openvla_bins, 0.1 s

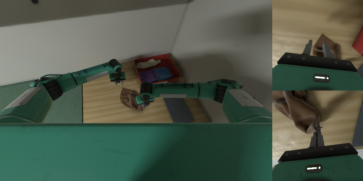R 56 101 766, -1 49 87, 97 -21 12, 3. L -137 -54 872, -1 50 87, 99 -14 8, 37. Base. Head 0 60. Camera 816, 0 -50 -87

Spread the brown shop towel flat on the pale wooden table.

128 128 128 128 128 128 9 133 130 131 128 132 135 85 128 128 128 128 128
